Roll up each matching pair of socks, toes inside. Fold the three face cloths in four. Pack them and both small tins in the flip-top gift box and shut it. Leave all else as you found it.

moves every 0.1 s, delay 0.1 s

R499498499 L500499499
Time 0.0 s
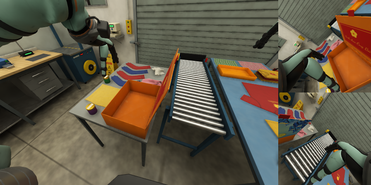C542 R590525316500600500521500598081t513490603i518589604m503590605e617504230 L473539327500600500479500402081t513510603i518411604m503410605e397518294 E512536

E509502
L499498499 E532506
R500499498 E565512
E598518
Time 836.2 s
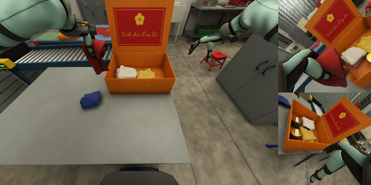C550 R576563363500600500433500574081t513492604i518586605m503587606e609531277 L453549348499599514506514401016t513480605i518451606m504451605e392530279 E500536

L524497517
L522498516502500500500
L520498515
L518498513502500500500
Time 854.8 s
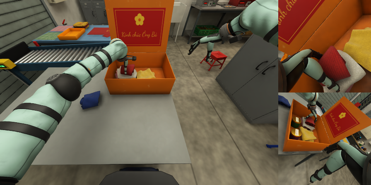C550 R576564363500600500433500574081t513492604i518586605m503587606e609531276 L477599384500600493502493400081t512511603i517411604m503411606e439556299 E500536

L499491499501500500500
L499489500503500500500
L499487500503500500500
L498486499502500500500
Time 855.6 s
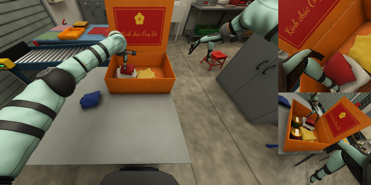C550 R576563363500600500433500574081t513492604i518586605m503587606e609530276 L477589385500600500502500400081t512511603i517411604m503411606e437551299 E500536

L498479494503500500500
L498479495
L498480494501500500500
L496482492
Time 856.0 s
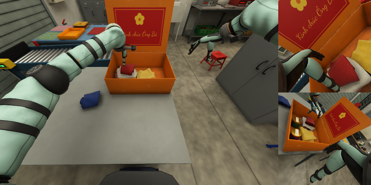C550 R576563363500600500433500574081t513492604i518586605m503587606e609530276 L477581384500600503502503400081t512511603i517411604m503411606e433548299 E500536

L493483489500499500500
L489483485
L485484482500498500500
L482485479
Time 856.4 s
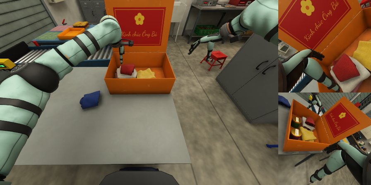C550 R576563363500600500433500574081t513492604i518586605m503587606e609530276 L473574379499600504503504400081t512511603i517411604m503411606e427545298 E500536

L480485477499498499500
L479486476499497499500
L478489475
L478492475499498500500
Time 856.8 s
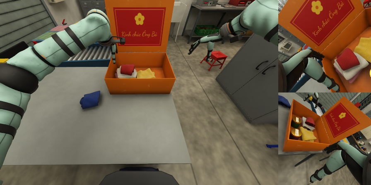C550 R576563363500600500433500574081t513492604i518586605m503587606e609531276 L465568369500600504507504400081t512511603i517411604m503411606e415543294 E500536

L478494475499498500500
L478497475499498500500
L478499474499498500500
L476500472498498500500
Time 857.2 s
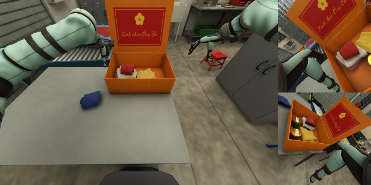C550 R576563363500600500433500574081t513492604i518586605m503587606e609531276 L457567360500600505510505401081t512511603i517411604m503411606e402542288 E500536

L474501470498498500500
L473501469498498500500
L473502469498498500500
L474503470498498500500
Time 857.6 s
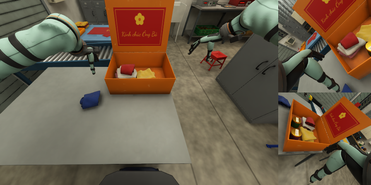C550 R576563363500600500433500574081t513492604i518586605m503587606e609531276 L446568348500600503513503401081t512511603i517411604m503411606e390540279 E500536

L475504471498497500500
L477503474498498500500
L480504477498498500500
L484505481498498500500
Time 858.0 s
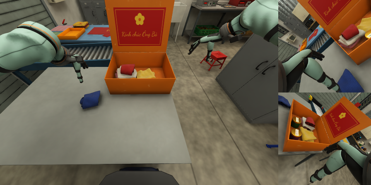C550 R576563363500600500433500574081t513492604i518586605m503587606e609531277 L435570336500600502516502401081t512511603i517411604m503411606e380538267 E500536

L487505485
L491508489499499500500
L493513492499498500500
L495518493
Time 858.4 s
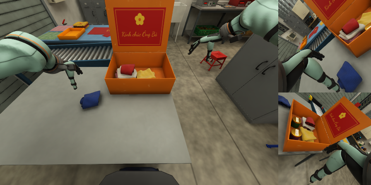C550 R576563363500600500433500574081t513492604i518586605m503587606e609531277 L429573329499600500518500402081t512511603i517411604m503411606e375537259 E500536

L495521494500498500500
L496523494
L497523495500499500500
L498519496
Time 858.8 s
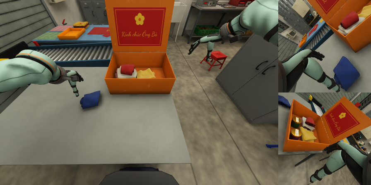C550 R576563363500600500433500574081t513492604i518586605m503587606e609531277 L427583327500600500520500402081t512511603i517411604m503411606e373539256 E500536

L498513497
L499506498
hold
L500499499
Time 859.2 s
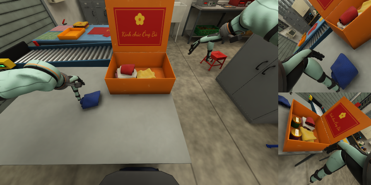C550 R576563363500600500433500574081t513492604i518586605m503587606e609531277 L427589326500600500521500402081t512511603i517411604m503411606e373541256 E500536

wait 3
L501498500
hold
L501499500
hold
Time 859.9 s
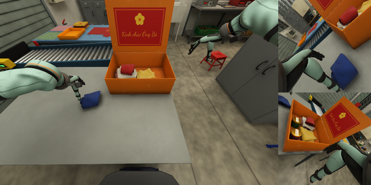C550 R576563363500600500433500574081t513492604i518586605m503587606e609531277 L427589326500600500521500402081t512511603i517411604m503411606e373541256 E500536

hold
L500504499500498500500
L501509499500497500500
L502513500500496500500
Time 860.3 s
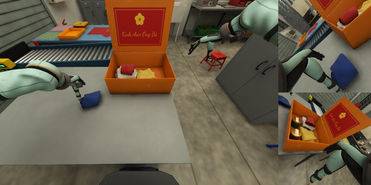C550 R576563363500600500433500574081t513492604i518586605m503587606e609531277 L427590326500600500522500402081t512511603i517411604m503411606e373542257 E500536

L502516501500496500500
L502517501501496500500
L501517500501496500500
L501516499500496500500e504508507
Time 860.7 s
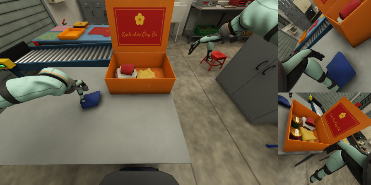C550 R576563363500600500433500574081t513492604i518586605m503587606e609531277 L428598327500600500528500404081t512511603i517411604m503411606e374546259 E500536

L501514499
L501512499
L500511499
L500510499
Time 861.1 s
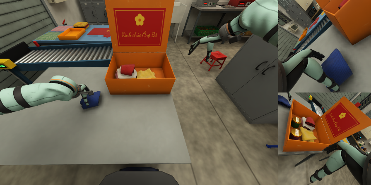C550 R576564363500600500433500574081t513492604i518586605m503587606e609531277 L428605327500600500531500405081t512511603i517411604m503411606e375550261 E500536

L500509499
L500509499
L500508499
L500507499
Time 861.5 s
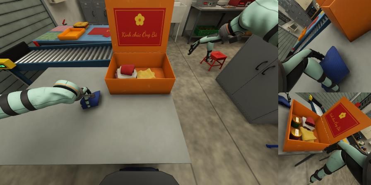C550 R576564363500600500433500574081t513492604i518586605m503587606e609531277 L428610327500600500531500405081t512511603i517411604m503411606e375553261 E500536

L500507499
L500505499
L500503499
L500501499
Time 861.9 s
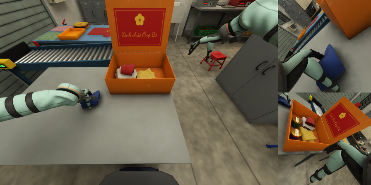C550 R576564363500600500433500574081t513492604i518586605m503587606e609531277 L428613327500600500531500405081t512511603i517411604m503411606e375555261 E500536

hold
Li501501500m500499499
hold
hold
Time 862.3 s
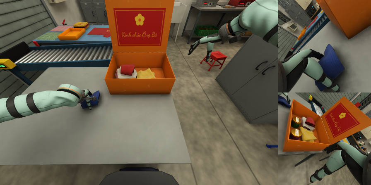C550 R576564363500600500433500574081t513492604i518586605m503587606e609531277 L428614327500600500531500405081t512511603i517411604m503411605e375555262 E500536

hold
Li500501501m500502501
Lt500494502i500511502m500508501
Lt500488501i500516501m500513500
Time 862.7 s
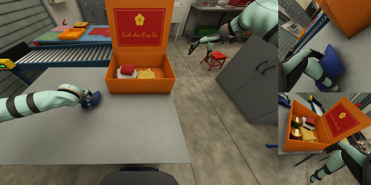C550 R576564363500600500433500574081t513492604i518586605m503587606e609531277 L428614327500600500531500405081t512511603i518411604m503411605e375555261 E500536

Lm500512500
Lt500489500i500510500m500512500
Lt500489500i500511500m500512500
Lt500488500i500511500m500512500
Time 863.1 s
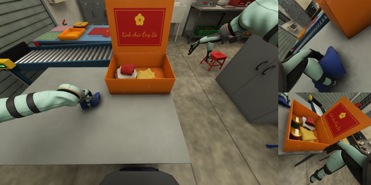C550 R576564363500600500433500574081t513492604i518586605m503587606e609531277 L428614327500600500531500405060t512499604i518427605m503425605e375555261 E500536

Lt500489500i500505500m500507500
Lt500491500i500504500m500505500
Lt500497500m500504500
Lt500497500
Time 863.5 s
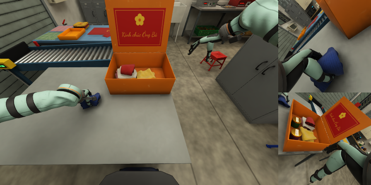C550 R576564363500600500433500574081t513492604i518586605m503587606e609531277 L428614327500600500531500405037t512486605i518436606m503436605e375555262 E500536

Lt501492499i500507499m500504499
Lt502477494i499516496m500508497
Lt503470490i499521494m500511497
Lt502481494i499513496m500508498
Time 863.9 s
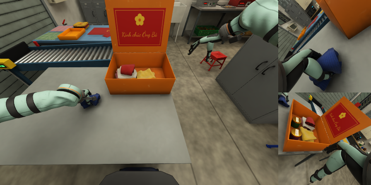C550 R576564363500600500433500574081t513492604i518586605m503587606e609531277 L428614327500600500531500405018t513475603i517446604m503442604e375555261 E500536

Lt501493499i500507499m500504500
Lt500497500i500505500m500502501
Lt500498500i500504500
Lt500498500
Lt500498500
Lt500499500i500503500
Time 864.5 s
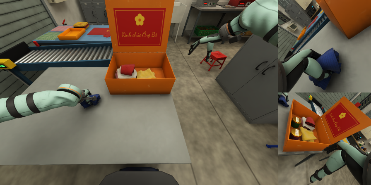C550 R576564363500600500433500574081t513492604i518586605m503587606e609531277 L428614327500600500531500405018t513476604i517447605m503445605e375555262 E500536

Lt500499500i500502500
Lt500499500
Lm500501500
hold
Lt500499500i500501500
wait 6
L500496499
L500493499
L500491499
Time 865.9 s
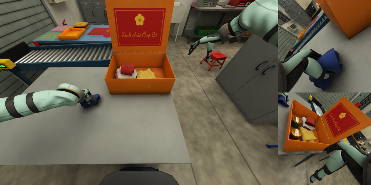C550 R576564363500600500433500574081t513492604i518586605m503587606e609531277 L428613327500600500531500405020t513479605i518446606m503445605e375555261 E500536

L500489499
L500488499
L500487499
L500486499
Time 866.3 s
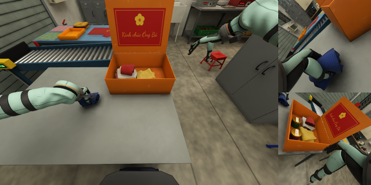C550 R576564363500600500433500574081t513492604i518586605m503587606e609531277 L428609327500600500531500405020t513479605i518446606m503445605e375553261 E500536

L500486499
L500486499
L500485499
L500484499
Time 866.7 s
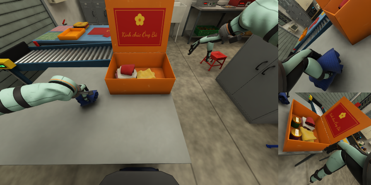C550 R576564363500600500433500574081t513492604i518586605m503587606e609531277 L428604327500600500531500405020t513479605i518446606m503445605e375550261 E500536

L500484499
L501483499
L502482500
L502479500501501500500
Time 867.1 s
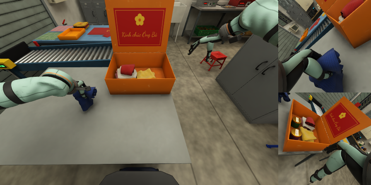C550 R576564363500600500433500574081t513492604i518586605m503587606e609531277 L428598327500600500531500405020t513479605i518446606m503445605e375546261 E500536

L503477500
L504475500501502500500
L504475500502502501500
L505475500502502501500
